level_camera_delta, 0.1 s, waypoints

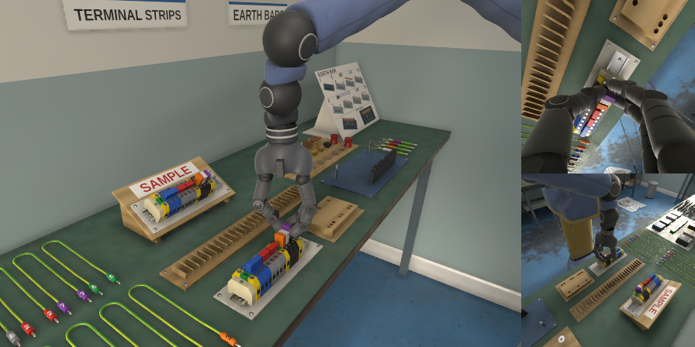R 56 395 622, 8 100 -6, 98 -9 -19, 6, tips 0 -15 176, 15 8 175, -15 19 178. Camera 473, 0 41 91, 100 -1 0

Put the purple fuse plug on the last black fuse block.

R500503500501500501494t500509496i500500499m500484494
